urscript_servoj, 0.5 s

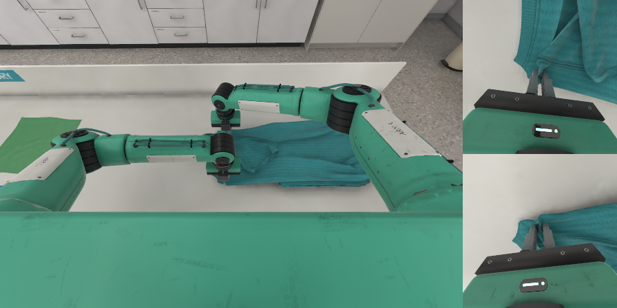R joints 70 9 -99 71 74 -73 66, 608 21 816, 0 -1 -100, 0 -100 1, 14. L joints 54 24 -91 110 54 -87 88, 405 27 817, 0 0 -100, 1 -100 0, 8. Torso joints 718. Base. Head 0 60. Camera 121 0 1491, 50 0 -87, 0 -100 0
servoj([1.2258, 0.1510, -1.7242, 1.2335, 1.3000, -1.2794, 1.1468]) # right
rq_move(222) # right
servoj([0.9400, 0.4178, -1.5886, 1.9246, 0.9360, -1.5224, 1.5354]) # left
rq_move(236) # left
set_torso([0.718])
set_base([0.000, 0.000, 0.0000])
set_head([0.0008, 1.0487])

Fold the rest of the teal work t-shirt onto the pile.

servoj([1.2194, 0.1517, -1.7259, 1.2295, 1.2955, -1.2720, 1.1436]) # right
rq_move(237) # right
servoj([0.9381, 0.4174, -1.5905, 1.9199, 0.9353, -1.5197, 1.5328]) # left
rq_move(239) # left
set_base([0.000, 0.000, 0.0004])
set_head([0.0008, 1.0463])
